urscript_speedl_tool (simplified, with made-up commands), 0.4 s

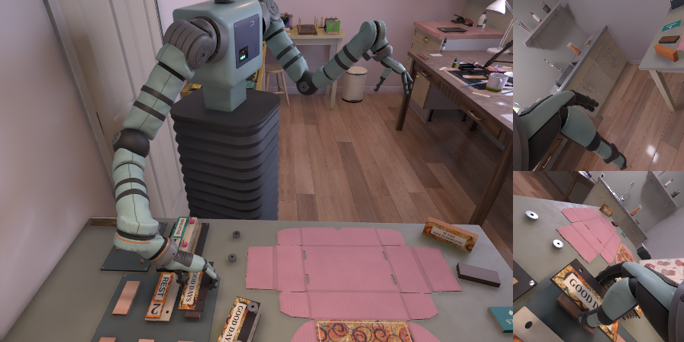R -157 636 466, 0 100 -1, 100 0 -5, 56, tips 12 5 104, 20 74 105, 6 74 105. L 458 403 1065, 0 100 0, -92 0 40, 81, tips 13 10 103, 18 -89 104, 3 -90 105. Base. Camera 1519, -1 57 82, 100 3 0

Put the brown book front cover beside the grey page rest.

right: speedl(in_tool([-0.008, 0.005, 0.084, -0.01, 0.00, 0.00]), a=5)
right: rq_move(125)
right: set_thumb([0.000, 0.000, 0.000])
right: set_index([0.000, 0.000, 0.000])
right: set_middle([0.000, 0.000, 0.000])
left: speedl(in_tool([0.000, 0.000, 0.000, 0.00, 0.00, 0.00]), a=5)
left: rq_move(0)
left: set_thumb([0.000, 0.000, 0.000])
left: set_index([0.000, 0.000, 0.000])
left: set_middle([0.000, 0.000, 0.000])
set_base([0.000, 0.000, 0.000])
